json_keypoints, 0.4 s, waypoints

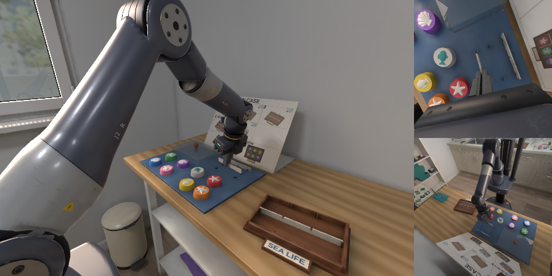R 616 169 62, 11 31 -94, 99 -12 7, 2. Base. Camera 142 -275 388, 61 72 -33, 75 -66 -3
{"arm": {"points": [603.3, 131.6, 175.8, 605.0, 170.3, 61.7, 627.0, 167.7, 63.3]}, "base": [0.0, 0.0, 0.000]}

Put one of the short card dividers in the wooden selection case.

{"arm": {"points": [568.9, 42.2, 186.8, 586.4, 74.1, 72.0, 602.8, 62.4, 73.0]}, "base": [0.3, -0.4, 0.000]}
